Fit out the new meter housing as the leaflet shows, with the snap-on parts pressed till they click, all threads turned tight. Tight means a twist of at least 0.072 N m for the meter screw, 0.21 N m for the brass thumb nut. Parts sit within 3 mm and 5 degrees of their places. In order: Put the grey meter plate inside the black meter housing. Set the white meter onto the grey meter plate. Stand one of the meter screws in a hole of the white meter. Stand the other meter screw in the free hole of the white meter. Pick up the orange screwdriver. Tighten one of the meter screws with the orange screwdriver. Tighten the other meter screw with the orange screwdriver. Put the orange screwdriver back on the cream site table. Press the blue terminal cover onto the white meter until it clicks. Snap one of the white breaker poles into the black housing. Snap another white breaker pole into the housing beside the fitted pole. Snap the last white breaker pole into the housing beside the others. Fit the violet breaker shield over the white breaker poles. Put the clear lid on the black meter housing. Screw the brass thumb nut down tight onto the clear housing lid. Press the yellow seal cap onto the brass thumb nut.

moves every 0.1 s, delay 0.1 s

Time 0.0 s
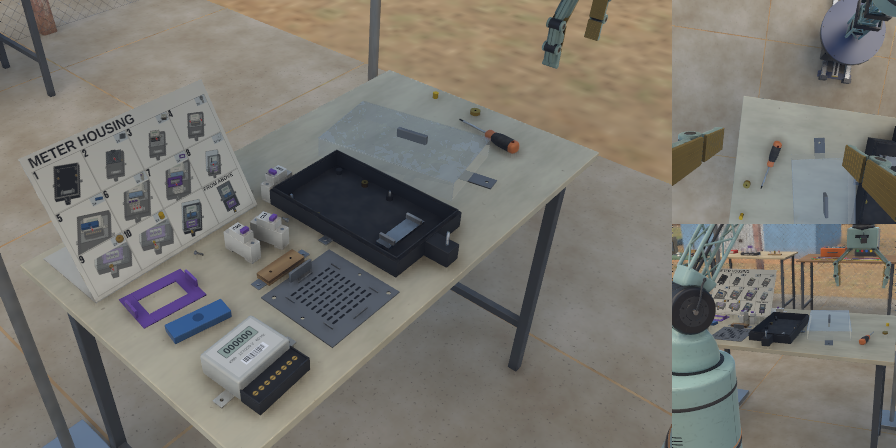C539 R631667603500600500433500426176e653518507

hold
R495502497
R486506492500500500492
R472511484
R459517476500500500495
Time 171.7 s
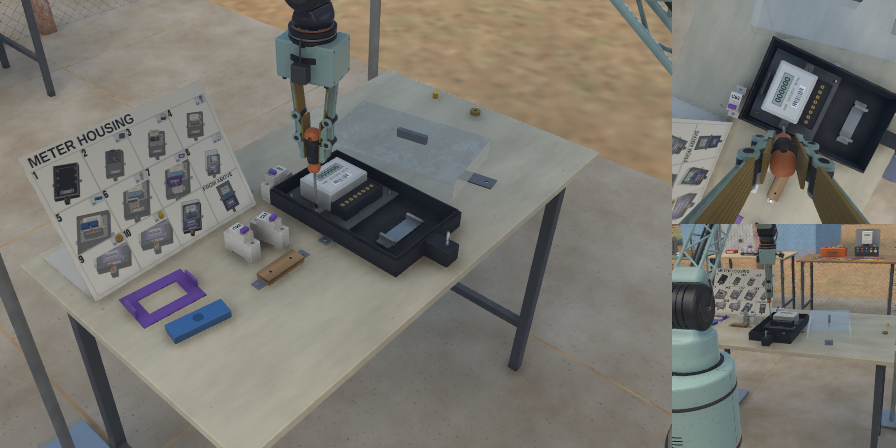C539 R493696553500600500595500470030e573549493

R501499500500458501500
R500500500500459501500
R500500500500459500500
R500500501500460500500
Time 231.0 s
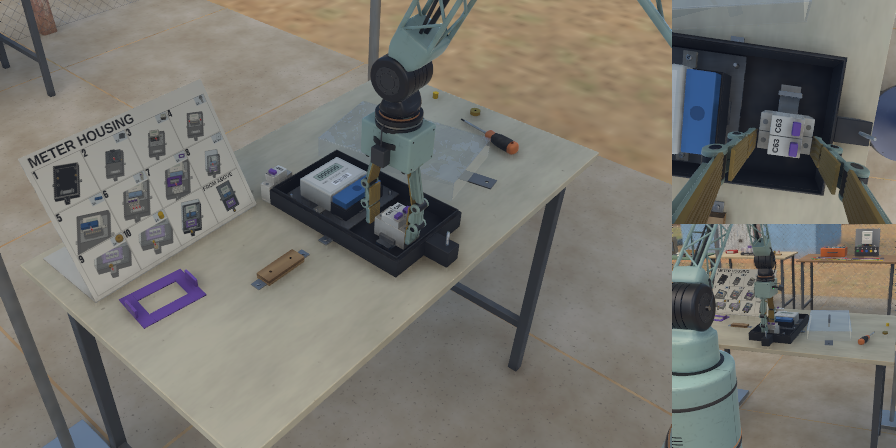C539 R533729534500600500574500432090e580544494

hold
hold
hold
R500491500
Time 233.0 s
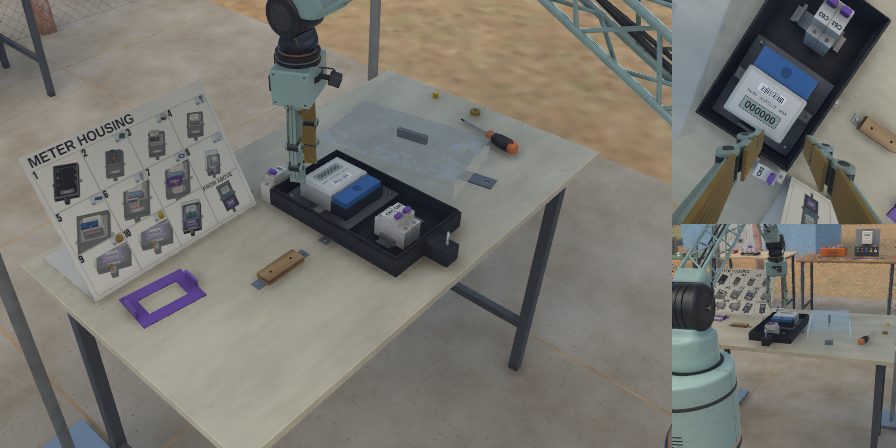C539 R482714570502600499461500408065e562575506

R468504521502521502500
R477503515502514502500
R485503510502509502500
R493502505501505502500
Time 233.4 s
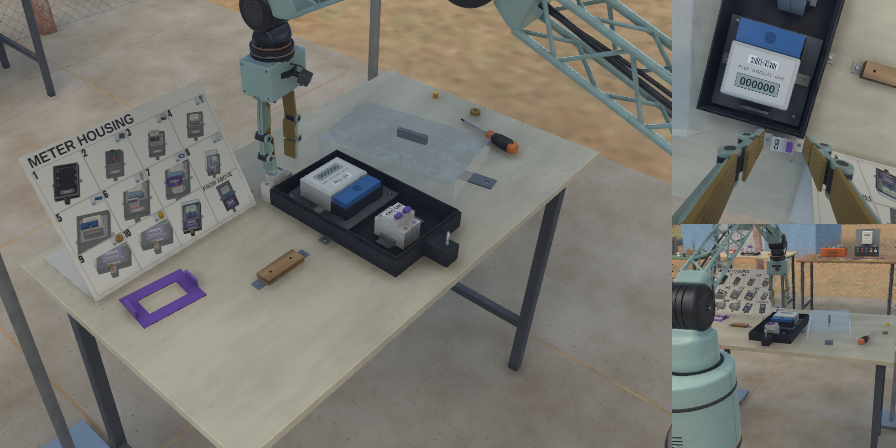C539 R472715577502600499441500419065e556587509

hold
hold
R499500500
R499501500
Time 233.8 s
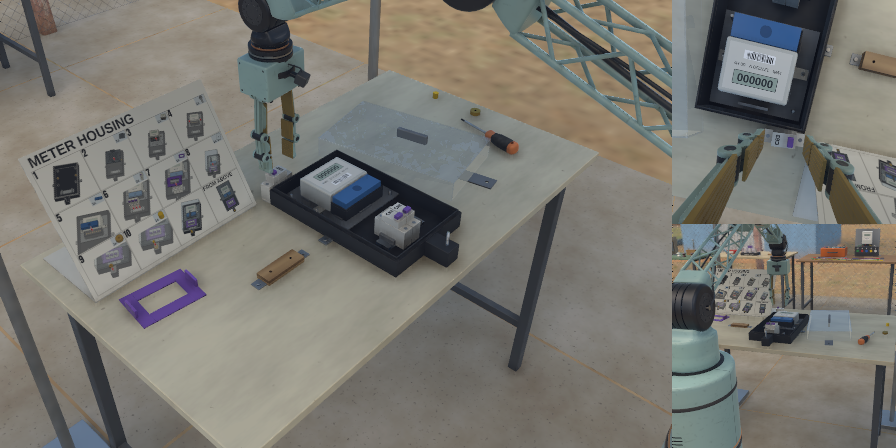C539 R471715577500600500439500420065e557587509

R500505500500499502500
R500509499
R501512500500500502500
R500515500
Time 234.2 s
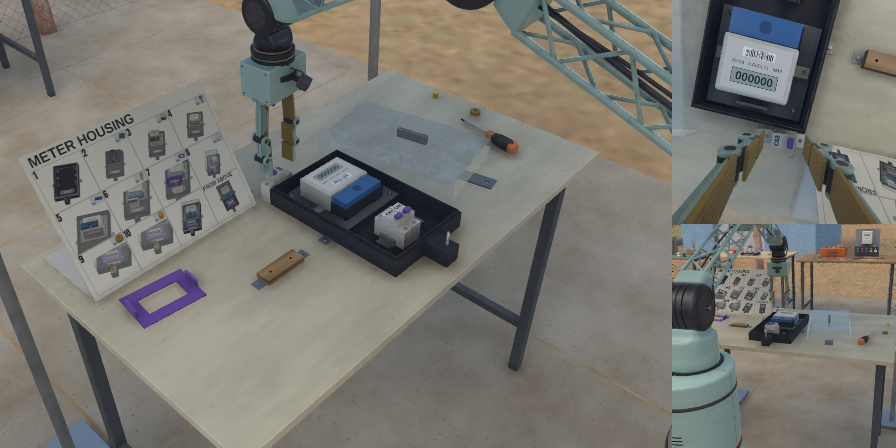C539 R471719577498600500440499420065e557587509

R501515500
R499513500
R499507500
R500502500
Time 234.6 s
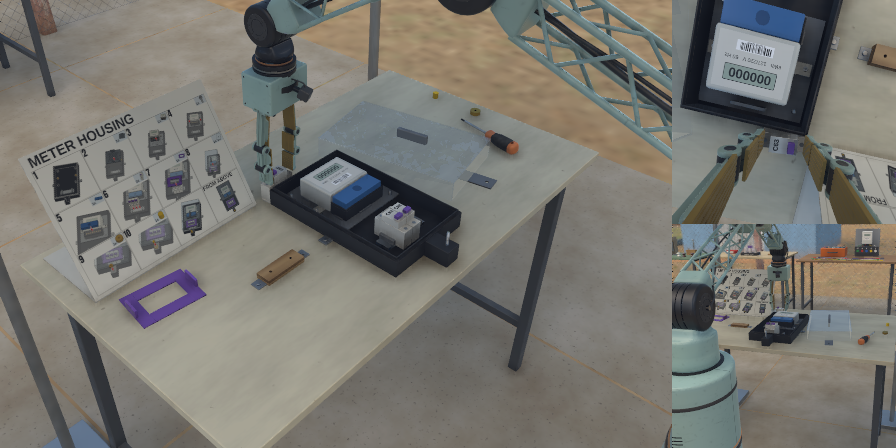C539 R471724577498600500440498420065e556590510

hold
R500500500500500500460
R500500500500500500460
R500500500500500500460
